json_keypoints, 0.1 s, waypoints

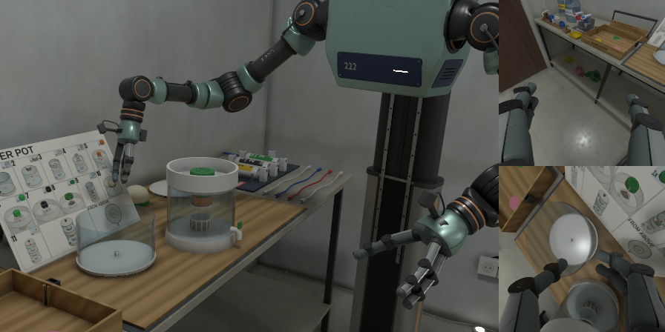R 544 -471 202, 31 17 -94, -35 -89 -28, 41, tips 0 -30 146, 12 29 147, -12 28 147. L 565 294 232, 71 -44 -55, -54 -84 -2, 126, tips 0 75 145, 12 -74 147, -12 -74 147. Base. Camera 1259 621 597, -72 -65 -27, -68 73 5
{"right": {"points": [507.1, -491.1, 314.0, 554.7, -443.5, 210.0, 533.0, -498.4, 193.1], "thumb": [0.0, -30.0, 145.9], "index": [11.5, 28.5, 146.8], "middle": [-11.5, 28.3, 146.7]}, "left": {"points": [479.8, 346.6, 297.3, 526.0, 232.2, 230.1, 604.5, 355.4, 233.3], "thumb": [0.0, 75.1, 145.4], "index": [11.5, -74.1, 146.5], "middle": [-11.5, -74.1, 146.5]}, "base": [0.0, 0.0, 0.000]}

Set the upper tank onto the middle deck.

{"right": {"points": [522.7, -501.7, 291.6, 576.0, -452.1, 191.3, 554.5, -506.9, 171.9], "thumb": [0.0, -31.2, 145.7], "index": [11.5, 29.1, 146.9], "middle": [-11.5, 28.8, 146.8]}, "left": {"points": [479.4, 347.0, 297.3, 525.7, 232.6, 230.2, 604.2, 355.7, 233.3]}, "base": [0.0, 0.9, 0.000]}
